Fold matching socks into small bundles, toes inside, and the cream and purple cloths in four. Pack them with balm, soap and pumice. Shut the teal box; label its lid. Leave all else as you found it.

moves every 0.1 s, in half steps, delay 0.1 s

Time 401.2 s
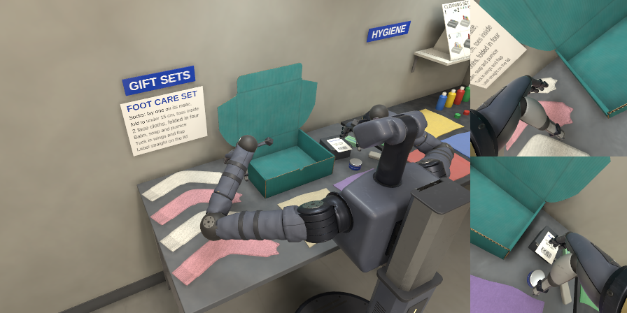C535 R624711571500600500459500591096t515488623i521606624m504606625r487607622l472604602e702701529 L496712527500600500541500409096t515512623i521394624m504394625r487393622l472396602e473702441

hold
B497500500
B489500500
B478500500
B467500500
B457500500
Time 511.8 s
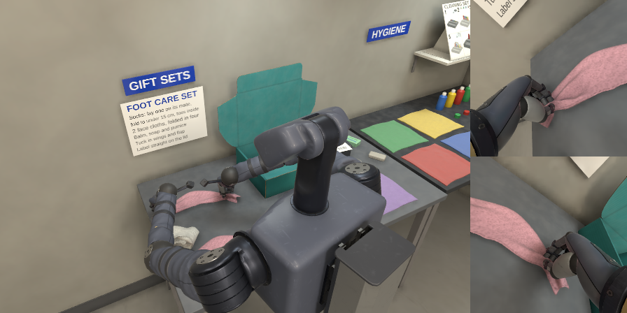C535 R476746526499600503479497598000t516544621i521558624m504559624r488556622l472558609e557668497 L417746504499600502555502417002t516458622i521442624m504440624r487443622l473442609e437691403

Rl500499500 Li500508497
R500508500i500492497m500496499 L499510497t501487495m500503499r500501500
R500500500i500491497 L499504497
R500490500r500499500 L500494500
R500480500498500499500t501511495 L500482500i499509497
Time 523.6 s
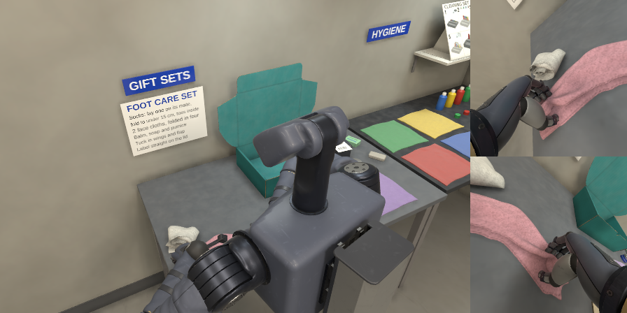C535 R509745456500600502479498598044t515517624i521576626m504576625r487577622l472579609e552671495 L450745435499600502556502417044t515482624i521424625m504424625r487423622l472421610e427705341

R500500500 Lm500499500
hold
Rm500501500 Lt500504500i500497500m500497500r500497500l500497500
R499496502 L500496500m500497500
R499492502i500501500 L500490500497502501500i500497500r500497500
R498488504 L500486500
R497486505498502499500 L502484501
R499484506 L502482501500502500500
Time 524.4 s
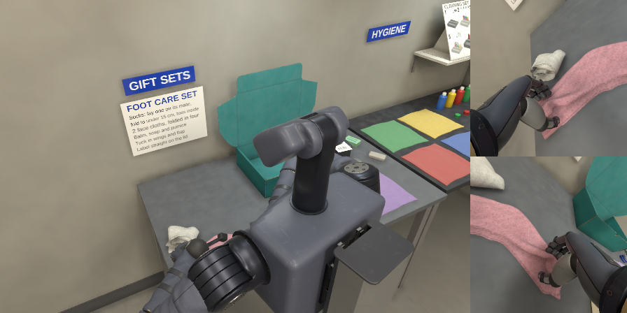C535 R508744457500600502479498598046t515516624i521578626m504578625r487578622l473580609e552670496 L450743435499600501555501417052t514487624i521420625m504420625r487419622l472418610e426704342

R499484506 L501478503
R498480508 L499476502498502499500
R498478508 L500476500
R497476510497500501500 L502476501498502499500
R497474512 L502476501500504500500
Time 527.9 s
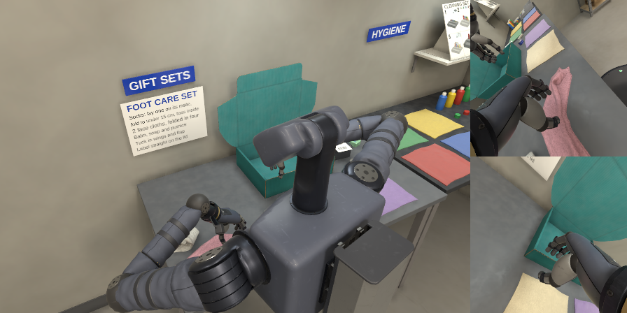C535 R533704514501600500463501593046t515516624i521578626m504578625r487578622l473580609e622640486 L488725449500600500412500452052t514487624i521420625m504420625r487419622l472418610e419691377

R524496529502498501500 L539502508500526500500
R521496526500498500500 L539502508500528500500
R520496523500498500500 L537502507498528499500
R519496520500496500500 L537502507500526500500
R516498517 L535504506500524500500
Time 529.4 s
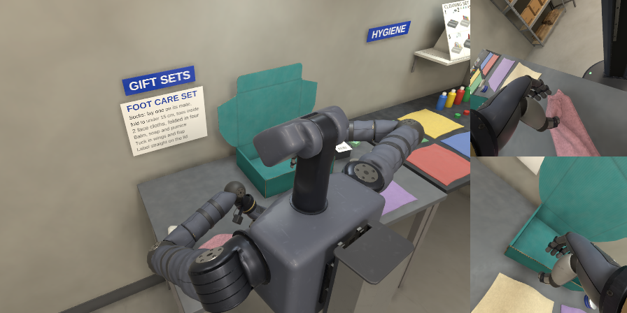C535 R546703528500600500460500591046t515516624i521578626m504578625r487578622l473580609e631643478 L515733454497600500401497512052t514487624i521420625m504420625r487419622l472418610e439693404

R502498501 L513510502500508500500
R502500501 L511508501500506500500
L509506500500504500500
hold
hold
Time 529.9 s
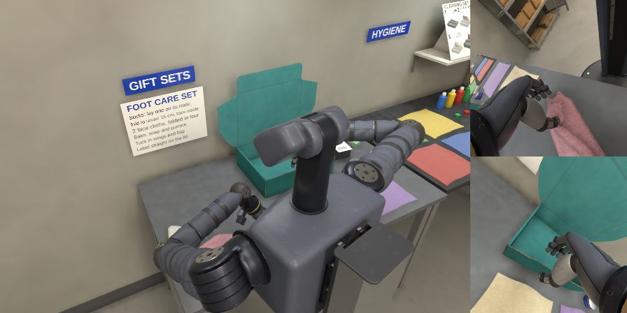C535 R546703529500600500459500591046t515516624i521578626m504578625r487578622l473580609e632643478 L518735454496600500402497518052t514487624i521420625m504420625r487419622l472418610e443693406

hold
L504504502500502500500
L507508504502504501500
L512510503
L513514504501504503500
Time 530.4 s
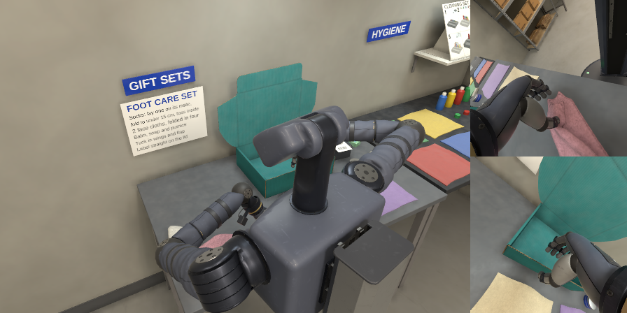C535 R546703529500600500459500591046t515516624i521578626m504578625r487578622l473580609e632643478 L519736454496600500402496521052t514487624i521420625m504420625r487419622l472418610e444694407

L511516505501506503500
L509516504
L505518503500502500500
L502518501
L500518500
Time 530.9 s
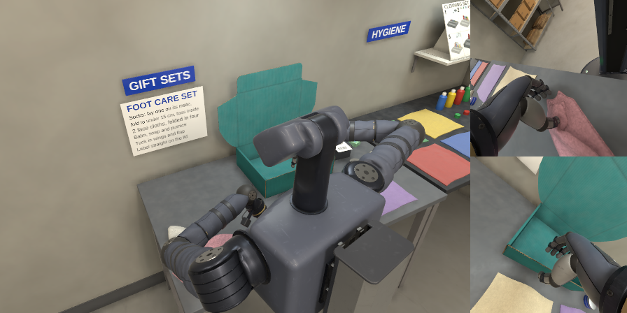C535 R546703529500600500459500591046t515516624i521578626m504578625r487578622l473580609e632643478 L522742456495600501403495524052t514487624i521420625m504420625r487419622l472418610e447695408

L501518498
L500516500
L500512500
hold
hold
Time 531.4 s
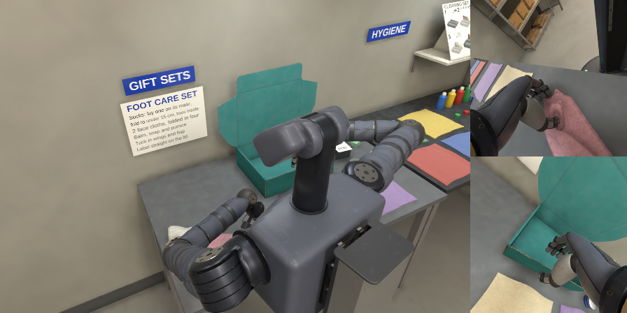C535 R546703529500600500459500591046t515516624i521578626m504578625r487578622l473580609e632643478 L522746456495600501403495524052t514487624i521420625m504420625r487419622l472418610e448696407

Lt501500500
hold
L500502500
L500504500
L500504500
Lt501499500
L498506499m500499500
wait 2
L500508500
hold
L498506499
Lt500499500r500503500l500502500
Lt500494500i500503500m500501500r500506500l500506500
Lt501488499i500506500m500503500
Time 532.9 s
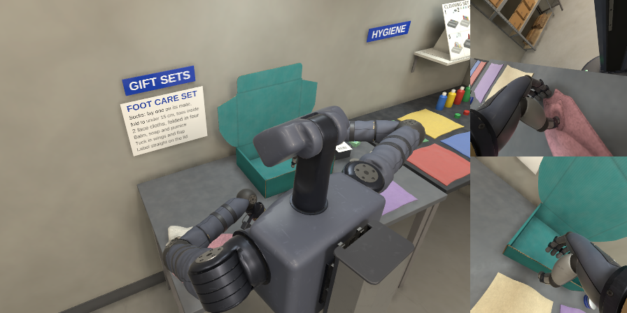C535 R546703529500600500459500591046t515516624i521578626m504578625r487578622l473580609e632643478 L522746456495600501403495524052t515487624i521420625m504420625r487421622l472419610e448696407

Lt501482497i500509499m500505499
Lt501480496i500511498m500506499r500503500l500502500
Lt501485497i500510498m500506499r500505500l500504500
L500506500t501494500i500506500m500505500r500506500l500505500
L500506500t500501502i500502501r500505500l500505500
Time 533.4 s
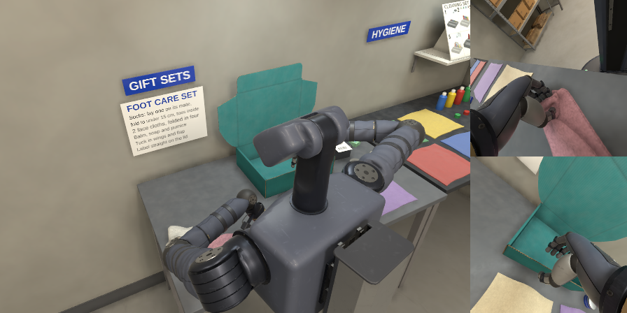C535 R546703529500600500459500591046t515516624i521578626m504578625r487578622l473580609e632643478 L522746456495600501403495524021t516466621i521433623m504427624r487428622l472426610e449696407

Lt500505502i500500501m500503501r500505500l500505500
L498508499r500504500l500505500
Lt499505501m500502500r500504500
Lt499506502i500498501r500501500l501500500
Lt499509502i500495501m500498501r500495500l500495500
Lt499511502i500494501m500497501r500492500l500493500
Lt499512502i500493501l500494500
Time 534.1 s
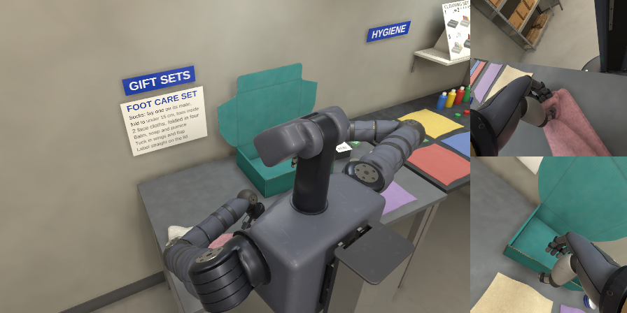C535 R546703528500600500459500591046t515516624i521578626m504578625r487578622l473580609e632643478 L523746456495600501403495524021t516468622i521434625m504431625r487434622l472431610e449696407

L497508501t500511502i500494501m500497501
Lt500510502i500494501
L498508499500500500500t501508501i500494500m500497500
Lt501502501i500498500m499500500r500504500l500503500
Lt501498500m500501500l500502500
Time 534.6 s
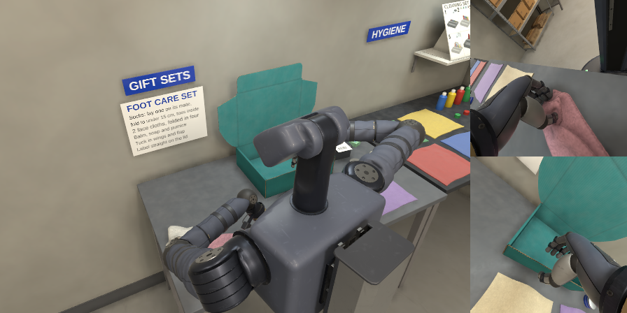C535 R546703528500600500459500591046t515516624i521578626m504578625r487578622l473580609e632643478 L523746456495600501403495524035t514478624i521429625m504428625r487427622l472426610e449696407

Lt501490498i500505499m500503499r500506500l500506500
Lt502482496i500509499m500505499
Lt502479495i500511498m500505499
L498506499m500504499
Lt501490498i500506499m500504499r500503500l500503499
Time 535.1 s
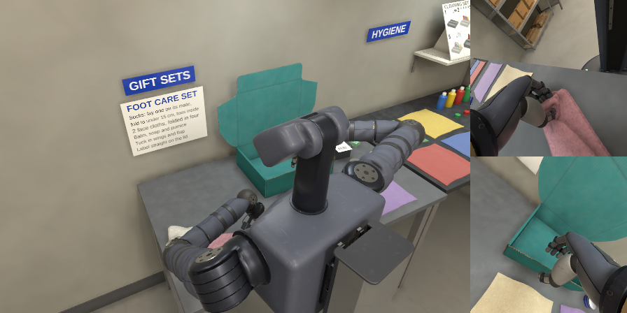C535 R546703529500600500459500591046t515516624i521578626m504578625r487578622l473580609e632643478 L522746456495600502403494524016t515465621i521435624m504432624r487434622l472432610e449696407

L498506499i500505500m500504500l500504499
Lm500504500r500504500
L500508500t500498500r500504500l500503500
Lt500500501m500503500l500503500
L498508499t500501501i500501500m500502500r500503500l500503500
Lt500500501i500502500m500502500
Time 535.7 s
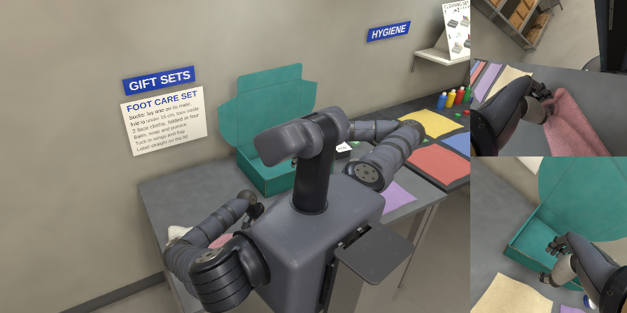C535 R546703528500600500459500591046t515516624i521578626m504578625r487578622l473580609e632643478 L522746456495600502403495524005t516459621i521440624m504438624r487440622l472438609e449697407

Lt501493498i499506499m500504499r500502500l500502500
Lt501492497i499506498
Lt501491497i499507498m500505499r500502500l500502500
Lt501490497i500508498
hold
Lm500504498r500501500l500501500
Lt501489496i500509497m500505498r500502500l500502500
hold
hold
L498508499i499509497
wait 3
L497500501
L496498500500498500500
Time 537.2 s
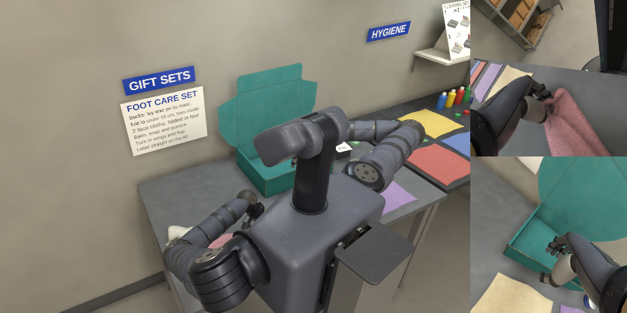C535 R546703528500600500459500591046t515516624i521578626m504578625r487578622l473580609e632643478 L522746456495600501403495524002t515458622i521441625m503440625r487445622l472443609e449697407

L495492502r500501500
L495482502499498497500m501505499
L493476501500496496500
L488474501500494496500t502489496i500510497l500501500
L486470502498494495500m500506498
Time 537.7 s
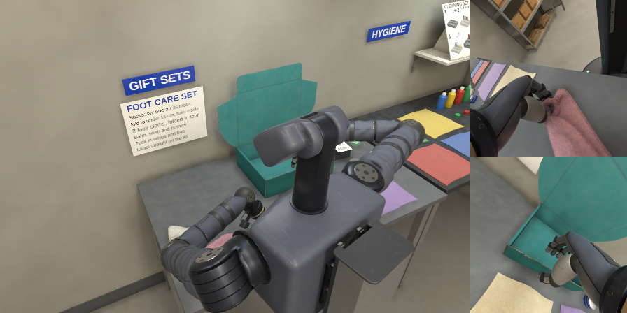C535 R546703529500600500459500591046t515516624i521578626m504578625r487578622l473580609e632643478 L521742456497600501402497522002t515458622i521441625m504441625r487446622l472443609e447696407

R500500500 L486468502497494496500t501488496
L484470501499492497500i499510496r500501500l501501500
L483472503500488496500t501487495i499511496
L480472504500488496500m501506497
L477472502500488496500r500501500
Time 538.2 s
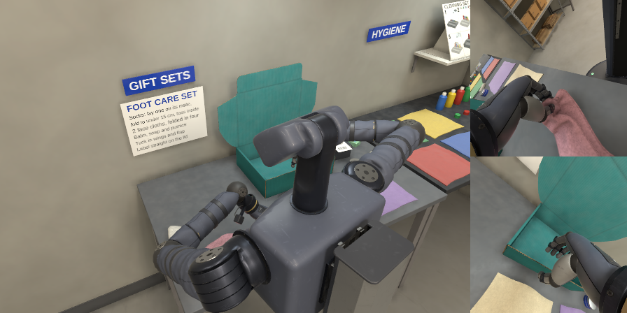C535 R546703529500600500459500591046t515516624i521578626m504578625r487578622l473580609e632643478 L517734457501600500401501514002t516458622i521441625m504441626r487446622l473444609e442694405

L475472501498488495500
L472474502498488495500
L470476501500488496500
L470478501500488496500
L470480501500488496500
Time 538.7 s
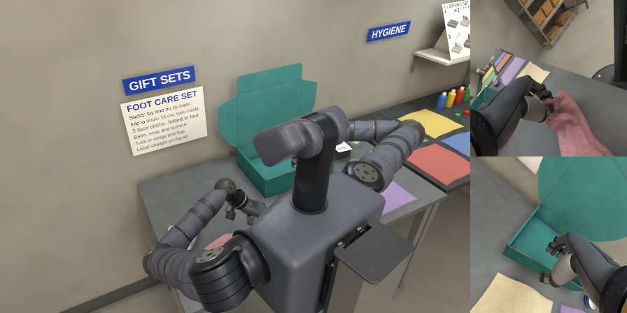C535 R546703529500600500459500591046t515516624i521578626m504578625r487578622l473580609e632643478 L510727457505600500400505502002t516458622i522441625m504441626r487447622l473445609e435693400

L469482500500488496500
L470484498500486496500
L470486498500486496500
L469486496500486496500
L467488495500484496500
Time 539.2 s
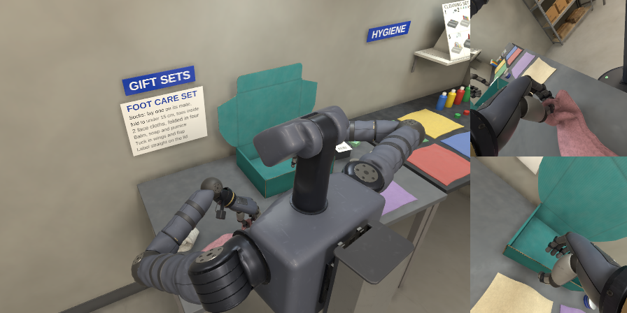C535 R546703529500600500459500591046t515516624i521578626m504578625r487578622l473580609e632643478 L502722457510600501401510490002t515458622i522441625m504441626r487447622l473445609e429692394

L467488495502484496500
L467490495503486495500
L468492493501486494500
L470494494500488496500
L475494497501490498500
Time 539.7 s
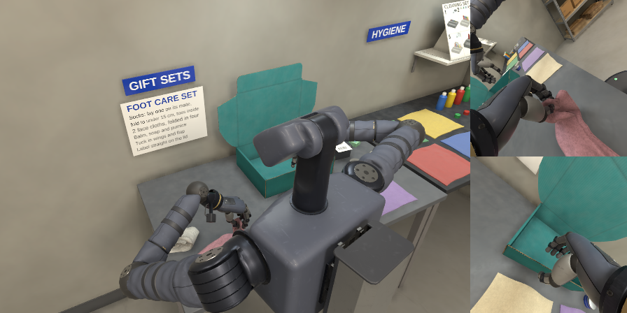C535 R546703529500600500459500591046t515516624i521578626m504578625r487578622l473580609e632643478 L493719456514599504404515475002t515458622i522441625m504441626r487447622l473445609e424693385

L479496497501492498500
L482498496501492498500
L488498497
L495500497
hold
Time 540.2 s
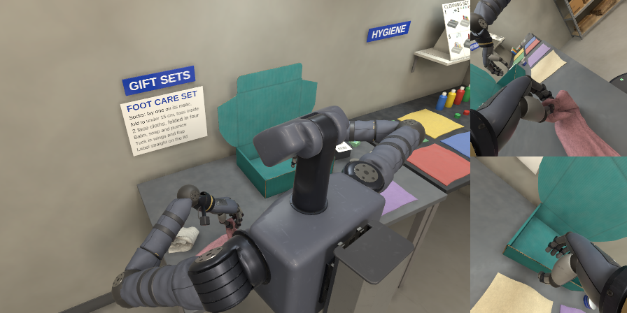C535 R546703529500600500459500591046t515516624i521578626m504578625r487578622l473580609e632643478 L487718455515599506407517469002t515458622i522441625m504441626r487447622l473445609e421692380

L500500500
hold
L500500500501498498500
hold
L500500500500500500500
hold
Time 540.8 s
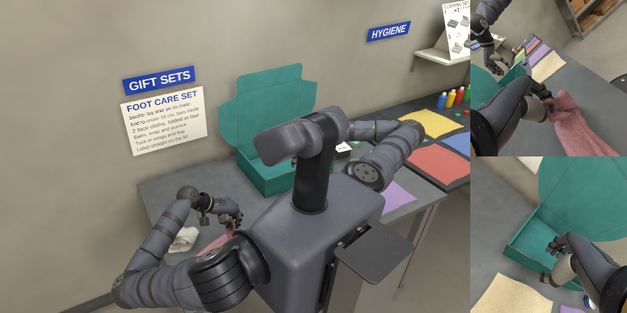C535 R546703529500600500459500591046t515516624i521578626m504578625r487578622l473580609e632643478 L487718455516598506407517468002t515458622i522441625m504441626r487447622l473445609e421693379

hold
hold
L495500497500498500500
L491500496501496498500
L487502491501494498500
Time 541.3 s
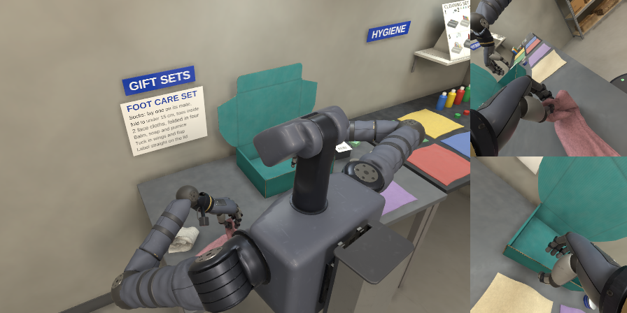C535 R546703529500600500459500591046t515516624i521578626m504578625r487578622l473580609e632643478 L486718455516599506407517467002t515458622i522441625m504441626r487447622l473445609e421692379

L481504489499492497500
L478506487500490496500
L476508486503490495500
L474510485503490495500
L472512484502488496500
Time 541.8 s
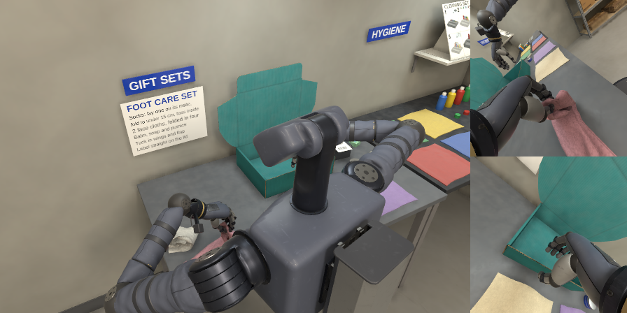C535 R546703529500600500459500591046t515516624i521578626m504578625r487578622l473580609e632643478 L481719452519598509411521460002t515458622i522441625m504441626r487447622l473445609e418693371

L474512485502486496500
L476512486503488495500e490496457
L477514484503488495500
L477516484500488496500
L478516487502490496500
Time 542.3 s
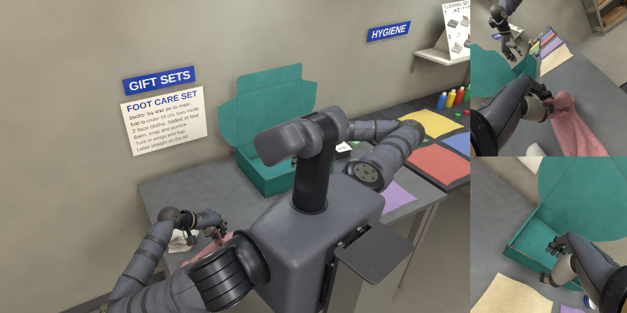C535 R546703529500600500459500591046t515516624i521578626m504578625r487578622l473580609e632643478 L474723447522597513418526450002t515458622i522441625m505441626r487447622l473445609e416693359

L479516488502492496500
L480518486502494496500
L479520488504494497500
L482522487504492497500
L482524487502492496500
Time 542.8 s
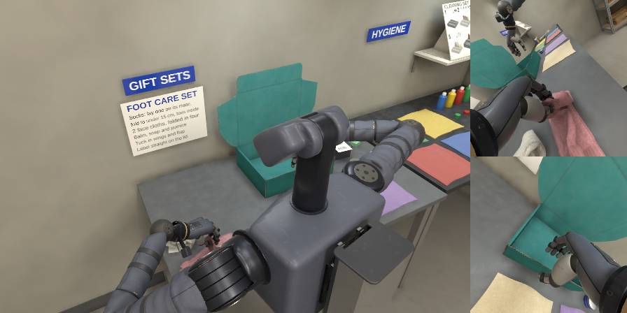C535 R546703529500600500459500591046t515516624i521578626m504578625r487578622l473580609e632643478 L468728444524596517422530444002t515458622i522441625m505441626r487447622l473445609e416693350

L482524487502494496500
L484526488501494498500
L486526489501492498500
L486526489504494497500
L489524490504494497500
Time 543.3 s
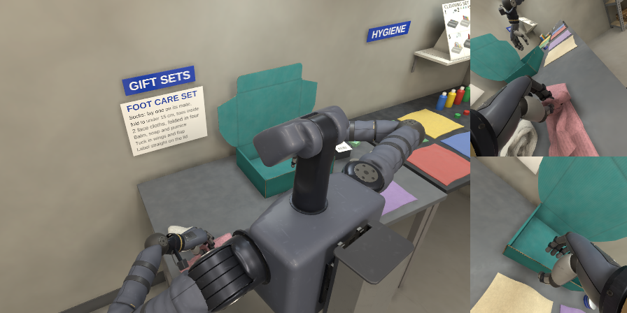C535 R546703529500600500459500591046t515516624i521578626m504578625r487578622l473580609e632643478 L464735441526595520427533440002t515458622i522441625m505441626r487447622l473445609e417694342

L493520492
L494514495500498500500
L495510496501498498500
L497506496501498498500
L498502499
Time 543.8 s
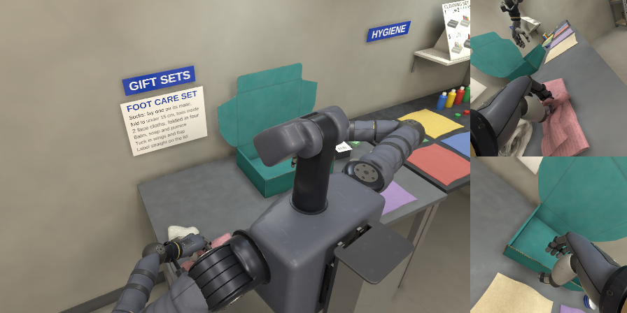C535 R546703529500600500459500591046t515516624i521578626m504578625r487578622l473580609e632643478 L462739439527594522430535438002t514458622i522441625m505441626r487447622l473445609e419695338

hold
hold
L499502502
L497506505499500502500
L497506505
L497506505
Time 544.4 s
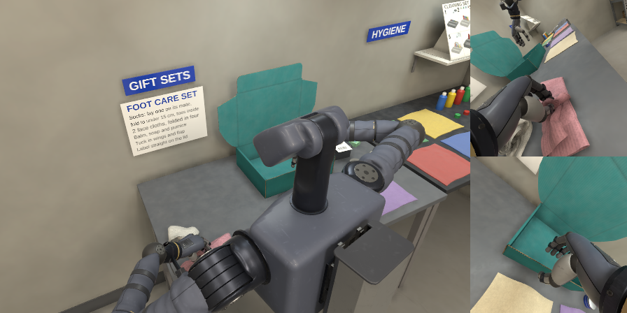C535 R546703529500600500459500591046t515516624i521578626m504578625r487578622l473580609e632643478 L461740440526594522429534438002t514458622i522441625m505441626r487447622l473445609e419695339

hold
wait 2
L498500499
Lt502489496i499510497
L498498499t502494498i499507498m500504498r500498500l499498501
Lt501504501i499501499m500500499r500493500l499494501
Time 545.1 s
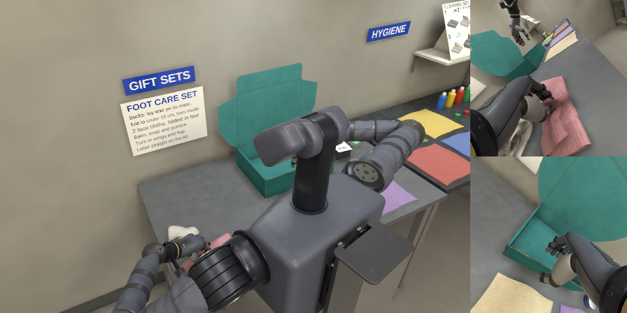C535 R546703529500600500459500591046t515516624i521578626m504578625r487578622l473580609e632643478 L461741440526594522429534438002t514458622i522441625m505441626r487447622l473445609e419696339

L498498499t500512502i499495500m500496500r500492499l500493500
L499498497502502501500i500496500m500497500r500492500l500493500
L499498497t500515501i500491500m499492500r500490500l500492500
L498498499500500500500t500506501i500496500m500497500r500495500l500495500
L498498499t500507500i500492500m500493500r500492500l500491500
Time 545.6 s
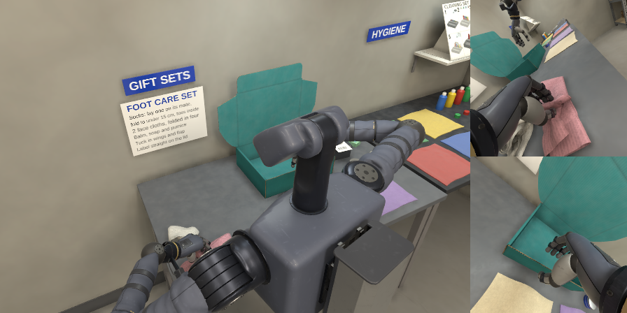C535 R546703529500600500459500591046t515516624i521578626m504578625r487578622l473580609e632643478 L461740440526594523429534439016t515468624i521438625m504437626r487438621l472437609e419695339

L498498499t500502500i500497500m500497500r500496500l500495500
L498498499t500506500i500493500m500492500r500492500l500492500
L498498499
Lm500496500
hold
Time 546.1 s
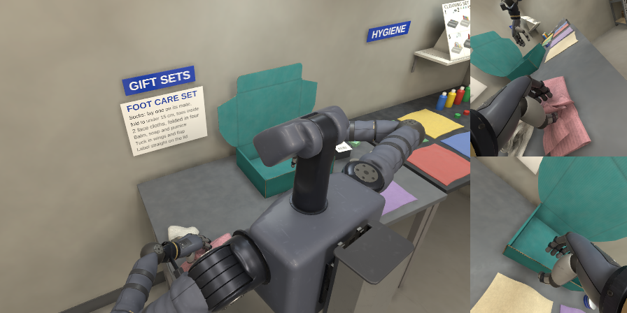C535 R546703529500600500459500591046t515516624i521578626m504578625r487578622l473580609e632643478 L460740440526594522429534438037t515479625i521427625m504427625r487426622l472425609e419695339

hold
L499492497499500502500t500503500i500497500m500497500r500498500l500497500
L497484496498502504500
L497476496496502505500m500498500
L497470496496502505500
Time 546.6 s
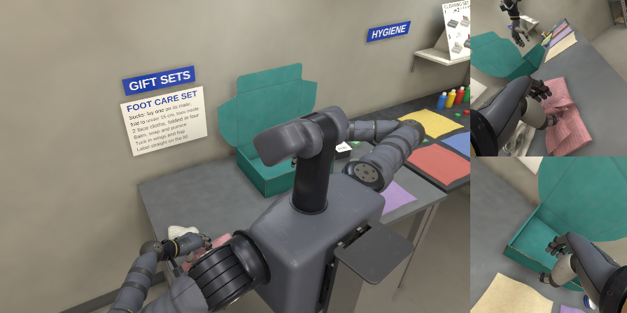C535 R546703529500600500459500591046t515516624i521578626m504578625r487578622l473580609e632643478 L460738439524594522428533439043t514482625i521424625m504423626r487424621l472421609e418694339

L498466499495502506500
L500464500494504508500
L504470502491506509500
L508480506490508511500
L517484515491510513500
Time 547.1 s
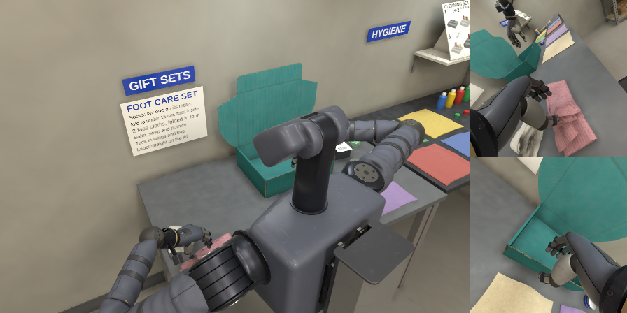C535 R546703529500600500459500591046t515516624i521578626m504578625r487578622l473580609e632643478 L459729439518597514424522440045t514483625i521423625m504423626r487423621l472421609e414690342

L527486522491512513500
L535488528491512513500
L539490530491512513500
L541492531491512513500
L541496531491510513500
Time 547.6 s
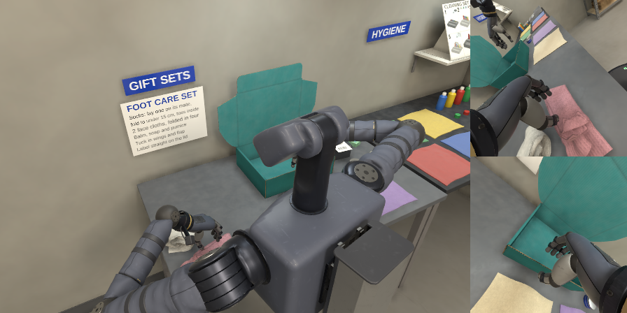C535 R546703529500600500459500591046t515516624i521578626m504578625r487578622l473580609e632643478 L468726445506600504415507448045t514483625i521423625m504423626r487423621l472421609e414691359

L535498528492510512500
L532502525496510509500
L529508523496508507500
L529514523497508505500
L527518522497508505500
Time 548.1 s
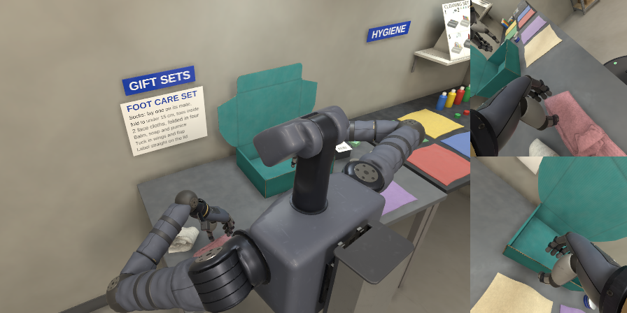C535 R546703529500600500459500591046t515516624i521578626m504578625r487578622l473580609e632643478 L477727453496600498411496455045t514483625i521423625m504423626r487423621l472421609e419691376

L527522522497508505500
L524522519497508505500
L517518515499506506500
L513514511500504504500
L510512507
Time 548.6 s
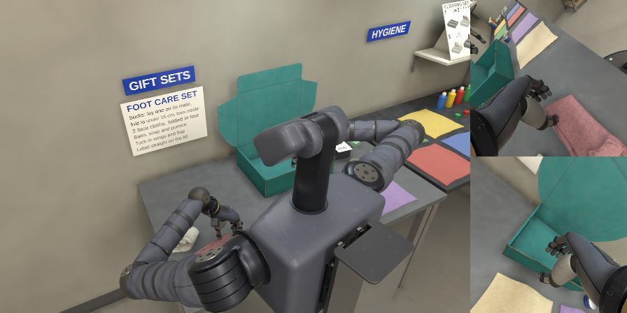C535 R546703529500600500459500591046t515516624i521578626m504578625r487578622l473580609e632643478 L483732458490599496408490462045t514483625i521423625m504423626r487423621l472421609e424693386

L505506503500502500500
hold
hold
L499506497
L498512495
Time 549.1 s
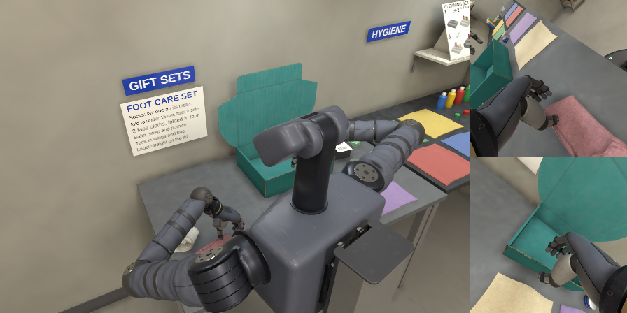C535 R546703529500600500459500591046t515516624i521578626m504578625r487578622l473580609e632643478 L484734459490599496408489463045t514483625i521423625m504423626r487423621l472421609e425693387

L499518493500502500500
L500522491
L500524496
L501526498
L501526498
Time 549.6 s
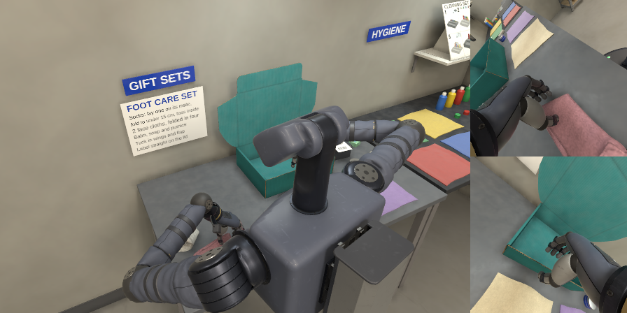C535 R546703529500600500459500591046t515516624i521578626m504578625r487578622l473580609e632643478 L483740457490599496407489464045t514483625i521423625m504423626r487423621l472421609e426695385

L500524500
L500520500
L500514500
L500508500
Lt501501500
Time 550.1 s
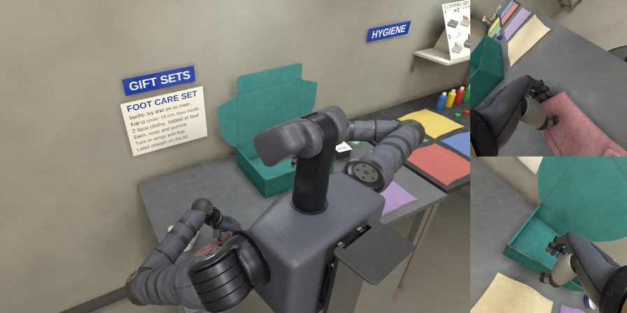C535 R546703529500600500459500591046t515516624i521578626m504578625r487578622l473580609e632643478 L483745457490599496407489464045t514483625i521423625m504423626r487423621l472421609e427697384

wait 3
L500504500
hold
L499504497
L499506497
hold
L498508499t501500500
hold
hold
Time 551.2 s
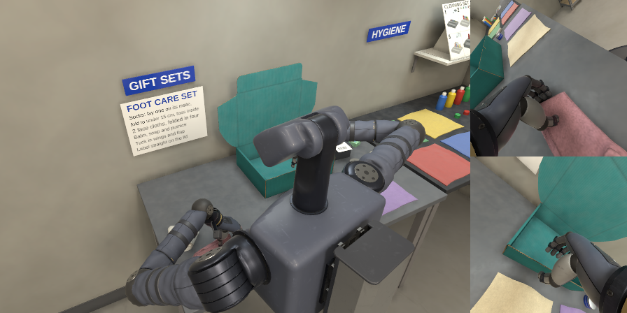C535 R546703529500600500459500591046t515516624i521578626m504578625r487578622l473580609e632643478 L484745457490599497407490464045t515484624i521424625m504423625r487423621l472421609e427697384

hold
Lt501497500i500501500m500501500r500506500l500506500
Lt501491499i500504500m500502500
Lt501483497i500508499m500504499
Lt502479496i500511499m500506499
Lt502482496i500510499m500506499r500503500l500503500
Lt501490498m500505499r500504500l500504500
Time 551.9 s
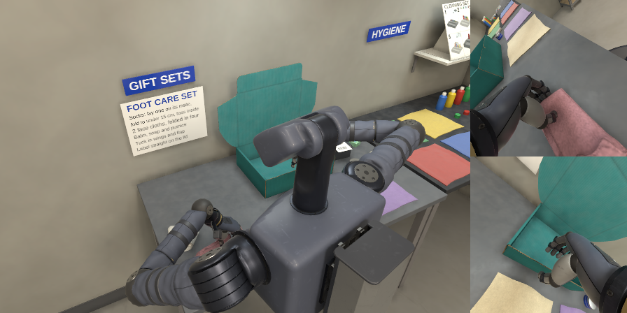C535 R546703529500600500459500591046t515516624i521578626m504578625r487578622l473580609e632643478 L483746457490599497407489464032t515475623i521429625m504426625r487429621l472427609e427697384

Lt501494499i500504499m500505499r500506500l501506500
Lt500499501i500502500m500503500r500505500l501505500
L500506500t500500501m500502501r500504500l500504500
Lt500502501i500500501r500503500
L498508499t500495499i500503500m500503500r500503500l500503500
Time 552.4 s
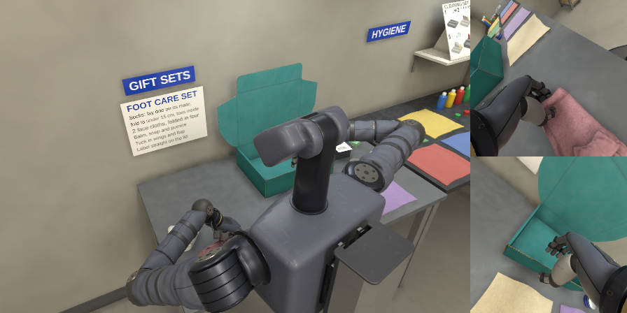C535 R546703529500600500459500591046t515516624i521578626m504578625r487578622l473580609e632643478 L483746457490599497407489464016t516465622i521436624m504433625r487436622l472434609e427697384

Lt500496499
Lt501490497i500506498m500505499r500502500l500502500
Lt501489497i500507498r500502500l500502500
Lt501488497m500504499
Lm500504499r500502500
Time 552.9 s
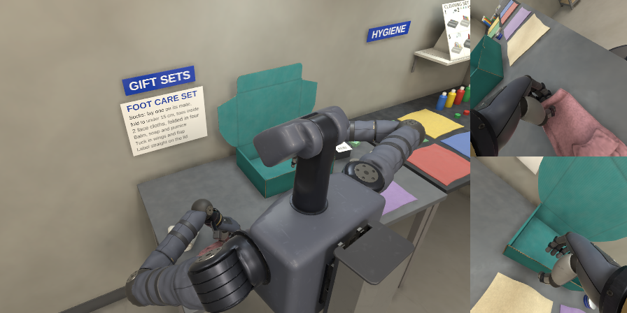C535 R546703528500600500459500591046t515516624i521578626m504578625r487578622l473580609e632643478 L483746457490599497407489464009t516462622i521440624m504437624r487439622l472438609e427697384

L501506498t501489497i499506499r500502500l500501500
Lt501489496m500504499r500502500l500502500
Lt501489496i499507498m500504499r500503500
L500508500t501488496i500507498m500505499l500502500
hold
Li500508498
Lt501487496r500502499l500501500
Lm500505498
Li500508497l500501500
Lt501486495m501506498r501502500l500501500
Li500509497l500501500
L501506498
